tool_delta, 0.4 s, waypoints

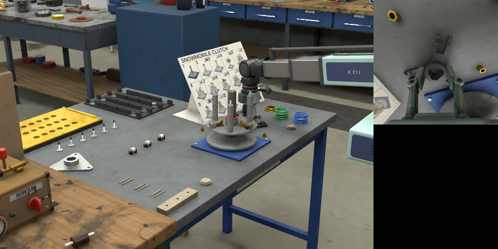R 239 768 1987, -1 100 0, 52 0 -86, 46. Base. Camera 795, -1 36 93, 100 2 0

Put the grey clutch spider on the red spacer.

R484509347500500508489 B500500500
